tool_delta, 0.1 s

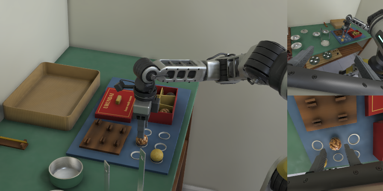R 41 808 1097, 0 100 0, 18 0 98, 48. L 380 493 579, -65 41 64, 72 8 69, 110. Base. Camera 878, 3 53 85, 100 -5 0

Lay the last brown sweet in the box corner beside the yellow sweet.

R500501521 L500500500 B500500500
